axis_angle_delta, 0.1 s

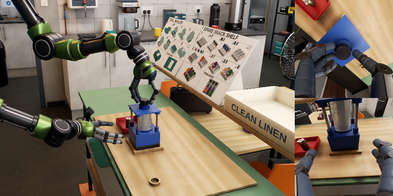R 426 -159 100, 96 1 -28, 0 -100 0, 119, tips 0 -69 146, 12 67 147, -12 68 147. L 551 -160 216, 0 0 -100, 68 -74 0, 35, tips 0 27 145, 12 -26 147, -12 -26 146. Base. Camera 166 -1206 644, 33 87 -35, 94 -35 1

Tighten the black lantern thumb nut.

right position: 0.0 0.0 0.0; gripper: 11.9; thumb: 0.0 0.0 0.0; index: 0.0 0.1 0.0; middle: 0.0 0.0 0.0
left position: 0.0 0.0 0.0; rotation: 0.69 -0.04 0.72 0.2; gripper: 3.5; thumb: 0.0 0.0 0.0; index: 0.0 0.0 0.0; middle: 0.0 0.1 0.0
base: 0.0 0.0 0.0
